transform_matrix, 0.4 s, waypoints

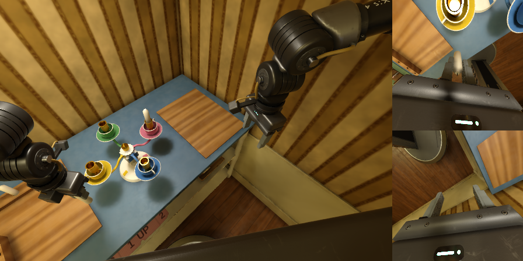R 410 -235 1080, 0 0 -100, 97 24 0, 70. L 338 292 1000, 0 0 -100, -27 -96 0, 19. Base. Camera 123 -12 1529, 59 -9 -80, -16 -99 0
right matrix: -0.236 0.972 0.002 0.410 0.972 0.236 0.001 -0.235 0.000 0.002 -1.000 1.080; gripper: 0.070
left matrix: 0.962 -0.273 0.002 0.338 -0.273 -0.962 0.000 0.292 0.002 -0.001 -1.000 1.000; gripper: 0.019
base: 0.000 0.000 0.000

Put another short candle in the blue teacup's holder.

right matrix: -0.236 0.972 0.002 0.410 0.972 0.236 0.001 -0.234 0.000 0.002 -1.000 1.080
left matrix: 0.836 -0.548 0.003 0.362 -0.548 -0.836 -0.004 0.206 0.005 0.002 -1.000 1.031; gripper: 0.000
